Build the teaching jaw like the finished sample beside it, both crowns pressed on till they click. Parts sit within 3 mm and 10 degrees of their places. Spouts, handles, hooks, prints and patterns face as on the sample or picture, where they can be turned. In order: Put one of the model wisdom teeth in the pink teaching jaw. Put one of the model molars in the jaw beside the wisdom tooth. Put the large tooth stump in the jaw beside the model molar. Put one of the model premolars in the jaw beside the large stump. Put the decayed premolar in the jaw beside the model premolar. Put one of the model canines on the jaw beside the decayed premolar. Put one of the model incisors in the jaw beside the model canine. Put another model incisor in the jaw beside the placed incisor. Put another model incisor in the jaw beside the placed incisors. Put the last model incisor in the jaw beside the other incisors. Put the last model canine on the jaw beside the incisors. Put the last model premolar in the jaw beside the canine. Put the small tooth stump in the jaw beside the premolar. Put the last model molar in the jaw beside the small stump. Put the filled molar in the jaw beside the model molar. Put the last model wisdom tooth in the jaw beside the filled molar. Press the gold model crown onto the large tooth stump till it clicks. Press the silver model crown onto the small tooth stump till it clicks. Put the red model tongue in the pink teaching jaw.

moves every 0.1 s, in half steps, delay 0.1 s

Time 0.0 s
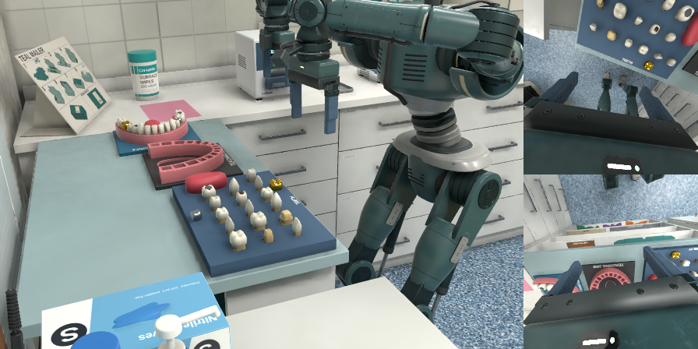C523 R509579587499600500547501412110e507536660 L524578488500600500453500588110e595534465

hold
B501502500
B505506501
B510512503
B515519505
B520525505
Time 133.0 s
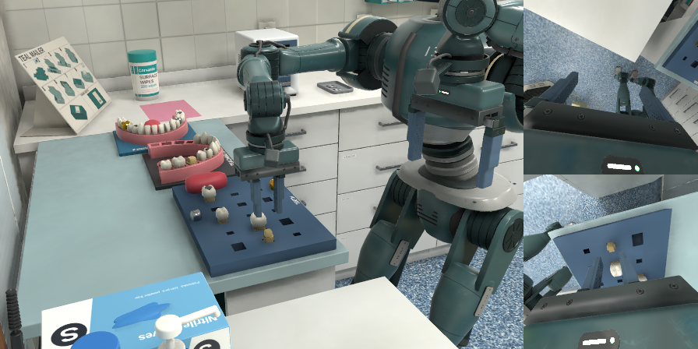C523 R501612459500600500406500466030e498557534 L565572411500600500447500585110e635542403

R500512500
R500506500
hold
hold
R498508501
R497516499
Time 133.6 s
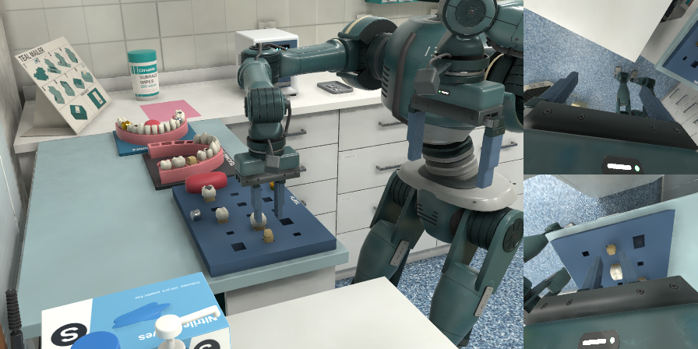C523 R501615459499600500406500466030e498558534 L565572411500600500447500585110e636542403

R497530499
R498538501
R498534501
R500520500
R500510500
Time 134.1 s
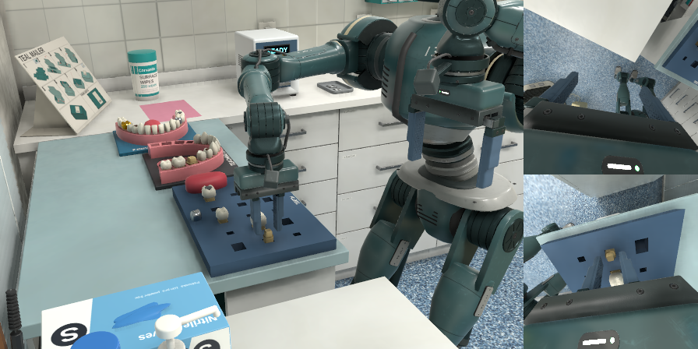C523 R500622459500600500406500466030e498562534 L565572411500600500447500585110e636542403

hold
hold
hold
R500500500500500500470
hold
hold
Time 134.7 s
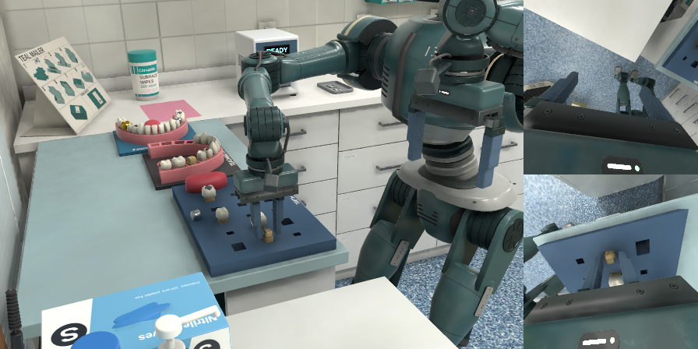C523 R500623459500600500406500466030e498562534 L565572411500600500447500585110e636542403

hold
hold
hold
R502496499
R502490499
R500474500
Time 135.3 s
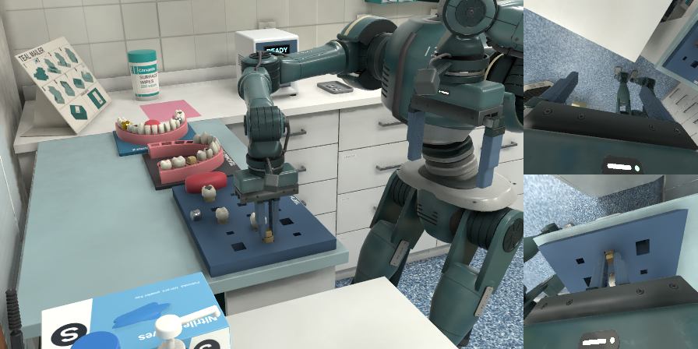C523 R500623459500600500406500466012e498562534 L565572411500600500447500585110e635542403

R500452500
R499430503
R497416506500498500500
R493422520502494499500
R484438536502490499500
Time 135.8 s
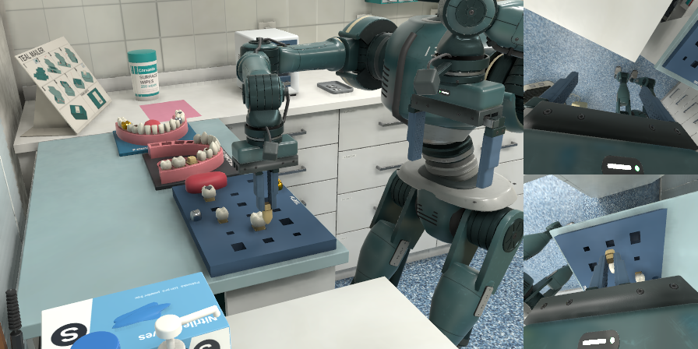C523 R500609460499600500406499465012e498555534 L565572411500600500447500585110e635542403

R474462560499486498500
R466482578499480498500
R460496593500476500500
R457500599502476499500
R457502604502476499500
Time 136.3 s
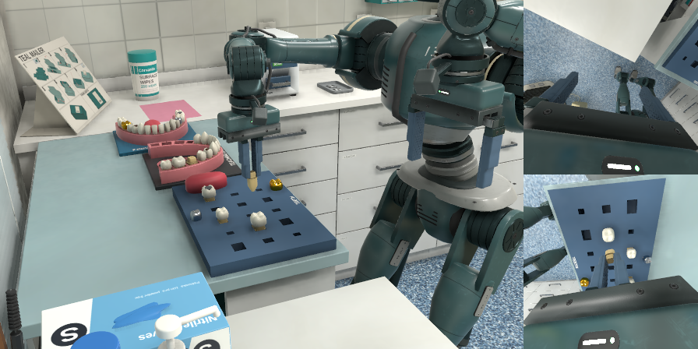C523 R492600479499600499414499449012e490551551 L565572411500600500447500585110e636542403

R457502604502474499500
R456500602500474500500
R456500602500474500500
R455500605500474500500
R455500605502474499500
